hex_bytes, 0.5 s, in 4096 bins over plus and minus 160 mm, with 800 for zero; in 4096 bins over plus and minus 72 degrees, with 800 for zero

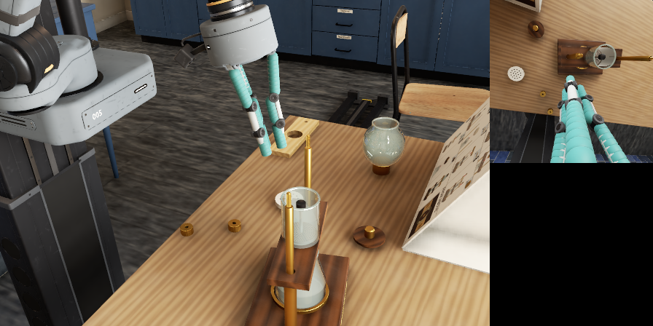R 16 389 692, 22 96 -15, 48 -24 -84, 17. Camera 638, -3 52 85, 100 6 0

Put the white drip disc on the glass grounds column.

B32444B7581A86A801720
